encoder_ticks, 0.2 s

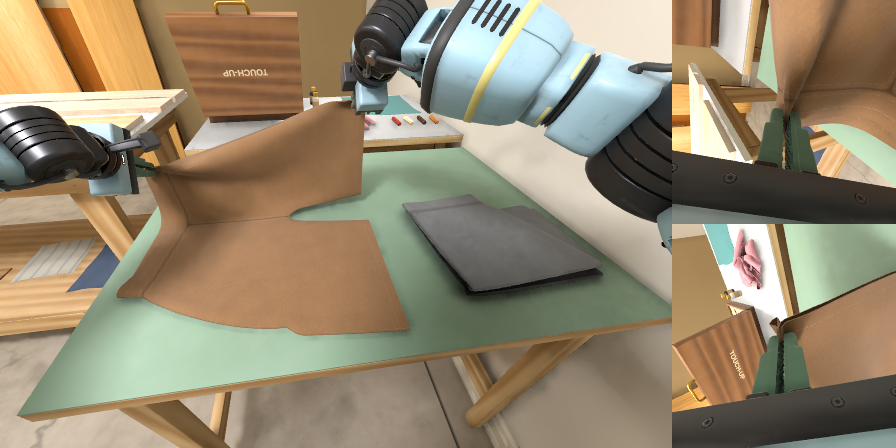R joints 141 19 -88 63 -120 64 -40, 798 -141 249, 82 0 -58, -58 0 -82, 3. L joints 142 43 -109 83 -121 45 -32, 771 298 140, 82 0 -57, -57 -1 -82, 5. Torso joints 275. Base. Head -9 39. Camera 238 -13 386, 77 -12 -63, -15 -99 0
3649,2266,1042,2769,684,2781,1598,3,3669,2542,809,2995,672,2563,1686,5,275,0,0,2048,1950,2492

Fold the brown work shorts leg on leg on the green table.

3647,2262,1042,2762,681,2777,1596,0,3667,2541,810,2991,670,2560,1685,2,275,-2,1,2048,1951,2493
